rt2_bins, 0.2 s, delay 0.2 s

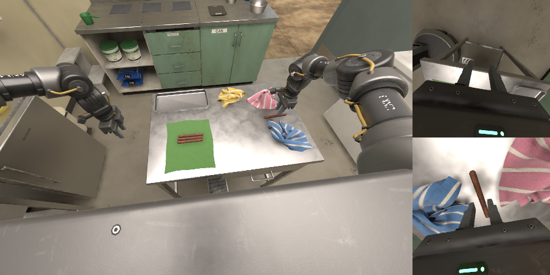R 607 -485 896, 0 0 -100, 100 -3 0, 28. L 521 339 962, 0 0 -100, 100 0 0, 36. Base. Head -7 60. Camera 116 -8 1537, 49 -6 -87, -12 -99 0

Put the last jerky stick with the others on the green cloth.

0 128 128 118 128 128 132 190 128 128 128 128 128 128 172 128 128 128 128 128
